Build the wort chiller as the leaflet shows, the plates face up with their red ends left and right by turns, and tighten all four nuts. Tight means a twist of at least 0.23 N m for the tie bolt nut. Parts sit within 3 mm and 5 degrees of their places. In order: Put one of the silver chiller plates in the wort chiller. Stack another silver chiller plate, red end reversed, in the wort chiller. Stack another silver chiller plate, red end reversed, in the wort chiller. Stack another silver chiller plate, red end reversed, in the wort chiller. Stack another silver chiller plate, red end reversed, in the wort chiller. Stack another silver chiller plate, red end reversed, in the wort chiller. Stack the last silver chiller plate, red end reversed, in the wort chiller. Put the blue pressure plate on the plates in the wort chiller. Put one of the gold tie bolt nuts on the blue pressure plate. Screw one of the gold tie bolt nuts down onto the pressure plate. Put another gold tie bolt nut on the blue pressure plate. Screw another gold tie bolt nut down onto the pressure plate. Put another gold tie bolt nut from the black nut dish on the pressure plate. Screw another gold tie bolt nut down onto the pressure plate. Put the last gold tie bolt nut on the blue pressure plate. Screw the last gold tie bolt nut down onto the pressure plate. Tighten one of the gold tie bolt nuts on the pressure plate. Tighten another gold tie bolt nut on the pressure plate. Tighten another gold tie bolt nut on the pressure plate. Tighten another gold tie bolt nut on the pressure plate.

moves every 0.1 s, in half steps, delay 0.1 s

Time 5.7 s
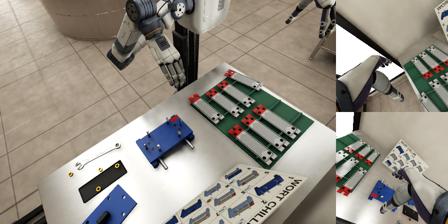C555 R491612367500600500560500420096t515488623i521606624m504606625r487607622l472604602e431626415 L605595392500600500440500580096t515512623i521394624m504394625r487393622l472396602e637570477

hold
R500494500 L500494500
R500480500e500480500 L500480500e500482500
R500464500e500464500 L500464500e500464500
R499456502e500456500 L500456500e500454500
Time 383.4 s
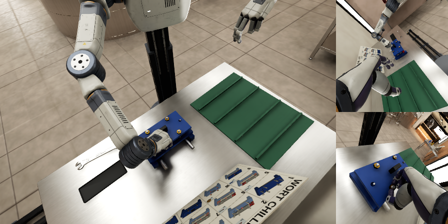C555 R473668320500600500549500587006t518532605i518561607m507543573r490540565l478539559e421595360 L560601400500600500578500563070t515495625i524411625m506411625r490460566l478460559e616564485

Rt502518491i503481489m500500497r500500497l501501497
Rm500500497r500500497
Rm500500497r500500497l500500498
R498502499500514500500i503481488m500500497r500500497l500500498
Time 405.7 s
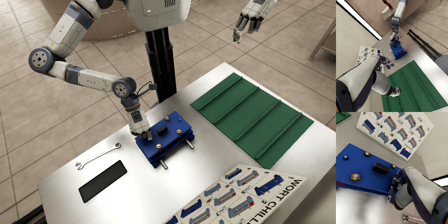C555 R459668337500600500535500406005t516533606i519560608m506544563r490541556l478542551e372604384 L560601400500600500578500563070t515495625i524411625m506411625r490460566l478460559e616564485

R498502499500550500500
hold
hold
hold
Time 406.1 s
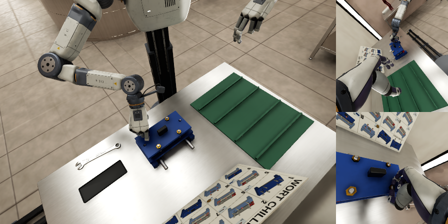C555 R459668337500600500507500400006t514532607i519560608m506545563r490543556l478542551e377609383 L560601400500600500578500563070t515495625i524411625m506411625r490460566l478460559e616564485

R496502499502528501500e520510490
R498502499502550501500
R498502499500542500500
hold
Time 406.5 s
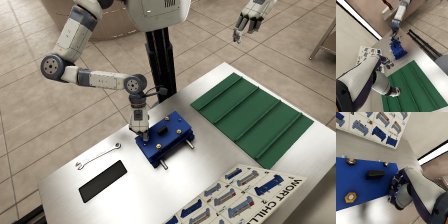C555 R459668337500600500491500400006t514532607i519560608m506545563r490543556l478542551e380611382 L560601400500600500578500563070t515495625i524411625m506411625r490460566l478460559e616564485

Rt509518489
hold
hold
R496502499502518501500
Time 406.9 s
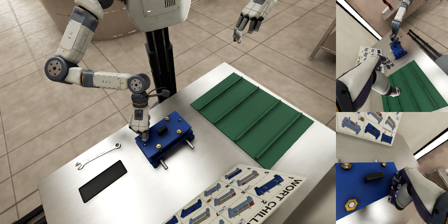C555 R459668337501600500484500401006t514532607i519560609m506545563r490543556l478542551e382612381 L560601400500600500578500563070t515495625i524411625m506411625r490460566l478460559e616564485

R496502499502530501500
R498502499500524500500
hold
R496502499500504500500
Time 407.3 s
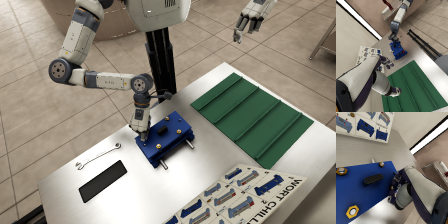C555 R459668337500600500472500404006t514532607i519560609m506545563r490543556l478542551e385615381 L560601400500600500578500563070t515495625i524411625m506411625r490460566l478460559e616564485

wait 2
R496500499t505510495i501490495
R496496499500500500500t501500500i500499500
R496496499500496500500t500498500i500502500
R498496499500486500500t499495501i500505500
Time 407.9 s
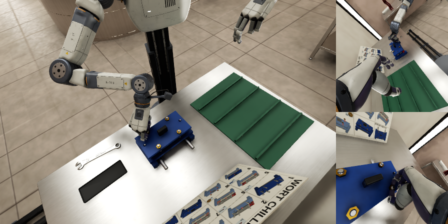C555 R459667337500600500471500404006t514532607i519560609m506545563r490543556l478542551e385615381 L560602400500600500578500563070t515495625i524411625m506411625r490460566l478460559e616564485

R501498498500460500500t500494500i499507499m500499503r500499502l500499501
R503500499500438500500t502496499i499505499m500499507r500497503l501497503e451460507
R500500500500452500500t503500499m500498507r500498506l500498505
R500500500i499500500m500500506r500499504l500499503
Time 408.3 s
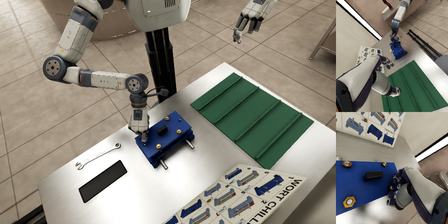C555 R459667337500600500495500400015t515526607i518567608m506544566r490541558l478540552e379610382 L560601400500600500578500563070t515495625i524411625m506411625r490460566l478460559e616564485

Rm500500504l500500502
Rm500500503r500500502l501500502
hold
Rm500500501r500500502
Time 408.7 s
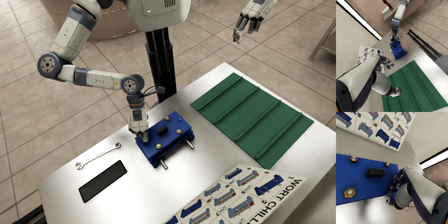C555 R459667337500600500504500400013t517527607i517567608m506543573r490540562l478539556e377609382 L560601400500600500578500563070t515495625i524411625m506411625r490460566l478460559e616564485

Rt501505500i501495500r500500503l500500503
R500502500
R500506500i501495500
Rt500497500i500495500
